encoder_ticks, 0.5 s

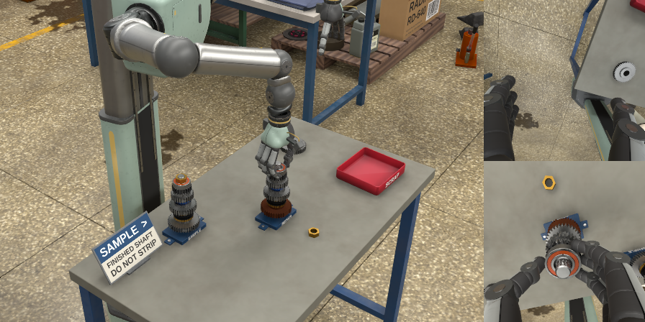R joints 109 40 -117 103 -72 11 -93, 527 -225 997, -1 1 -100, -42 -91 -1, 47, tips 0 -35 145, 23 18 147, 0 30 147, -23 21 147. L joints 141 64 -135 113 -85 20 -139, 453 402 1106, 0 0 -100, 0 -100 0, 126, tips 0 76 145, 23 -74 147, 0 -74 147, -23 -74 147. Torso joints 791. Base. Camera 1088 -1654 2048, -35 75 -56, 91 43 0
3288,2499,717,3226,1228,2174,988,47,0,-35,145,23,18,147,0,30,147,-23,21,147,3656,2771,509,3329,1086,2273,471,126,0,76,145,23,-74,147,0,-74,147,-23,-74,147,791,0,0,2048

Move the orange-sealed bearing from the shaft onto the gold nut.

3287,2498,718,3226,1227,2174,995,27,0,-6,136,23,4,141,0,13,143,-23,3,141,3656,2772,509,3330,1086,2273,470,126,0,76,145,23,-74,147,0,-74,147,-23,-74,147,791,0,0,2048
